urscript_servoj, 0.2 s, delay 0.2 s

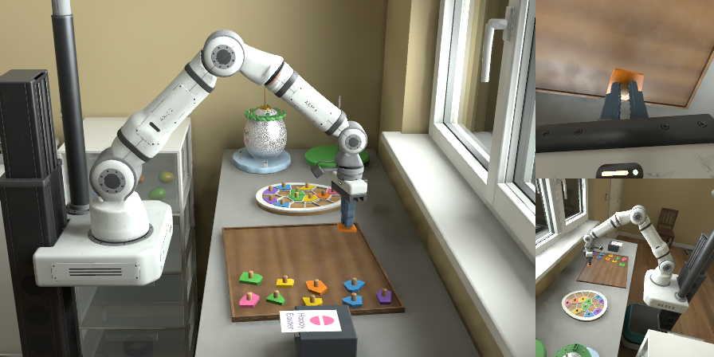R joints -1 37 93 0 50 -17, 640 9 84, 0 0 -100, -32 95 0, 11. Torso joints 409. Camera 407 -1610 809, 2 94 -35, 100 -2 0
servoj([-0.0172, 0.6484, 1.6185, -0.0043, 0.8757, -0.3045])
rq_move(231)
set_torso([0.409])

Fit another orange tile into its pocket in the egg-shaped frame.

servoj([-0.2195, 0.6445, 1.6209, 0.0018, 0.8781, -0.3785])
rq_move(255)
